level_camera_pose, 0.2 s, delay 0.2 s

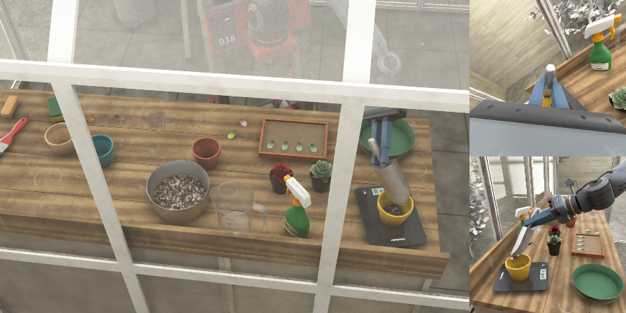R 350 1291 1051, -13 42 -90, -68 62 39, 17. Camera 1522, -3 77 64, 100 4 0
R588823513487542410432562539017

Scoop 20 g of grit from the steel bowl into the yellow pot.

R582823511482562424464568564000
